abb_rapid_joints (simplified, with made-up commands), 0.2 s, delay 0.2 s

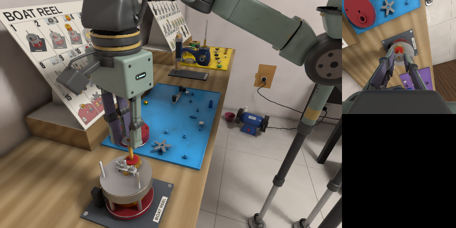R joints 23 112 -84 95 -68 93 19, 676 239 161, 0 0 -100, -82 58 0, 24. Torso joints 618. Camera 586 512 387, 5 -84 -55, -100 -6 1
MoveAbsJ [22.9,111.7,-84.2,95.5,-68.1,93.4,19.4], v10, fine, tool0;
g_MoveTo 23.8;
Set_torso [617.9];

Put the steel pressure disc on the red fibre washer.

MoveAbsJ [23.1,110.9,-84.9,96.2,-68.9,92.5,19.7], v20, fine, tool0;
g_MoveTo 0.0;
